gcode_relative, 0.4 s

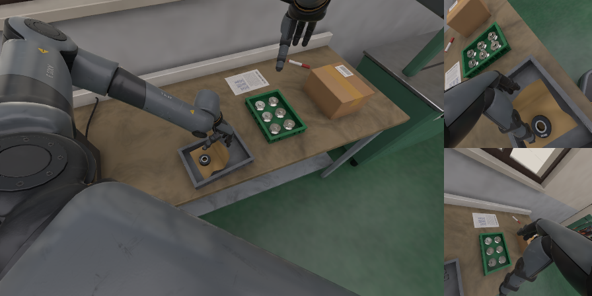R 584 64 1266, 0 0 -100, 100 0 0, 96, tips 17 -13 122, 29 106 123, 6 107 125, -18 107 121. L 461 204 916, -29 24 -92, -74 56 38, 89, tips 17 7 124, 28 -98 126, 6 -101 125, -17 -100 121. Camera 112 28 1546, 47 21 -86, 41 -91 0

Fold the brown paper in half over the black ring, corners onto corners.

T2 G91 G1 X8.5 Y-1.3 Z25.9 A-7.2 B-8.9 C0.4 S90.0
